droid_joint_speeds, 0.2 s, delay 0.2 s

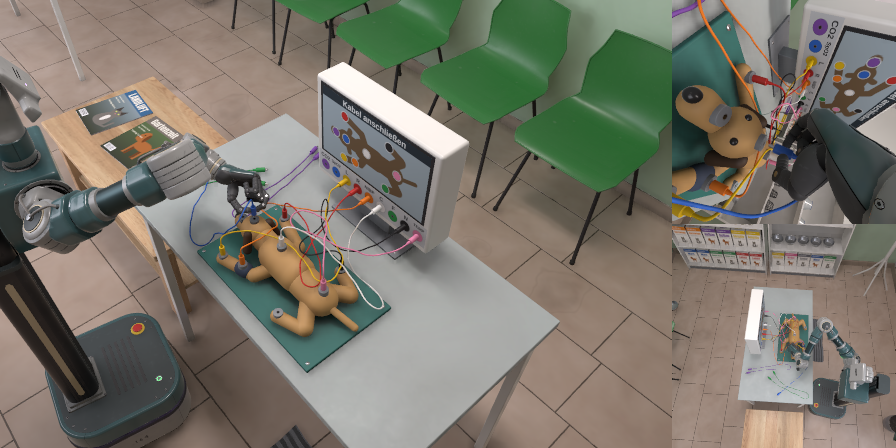R joints 125 28 -133 120 -118 104 -115, 493 -235 148, -11 -87 -48, 99 -9 -7, 2, tips 18 34 105, 18 58 108, 6 45 62, -10 43 56, -22 42 51. Torso joints 576. Base. Camera 146 -1198 1209, 35 58 -74, 86 -51 0

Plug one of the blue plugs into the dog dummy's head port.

[-0.05, -0.02, -0.02, -0.01, -0.03, 0.00, 0.04, 1.00, 0.000, 0.000, 0.000, 0.000, 0.000, 0.000, 0.000, 0.000, 0.000, 0.000, 0.000, 0.000, 0.000, 0.000, 0.000, 0.000, 0.000, 0.000, 0.00]
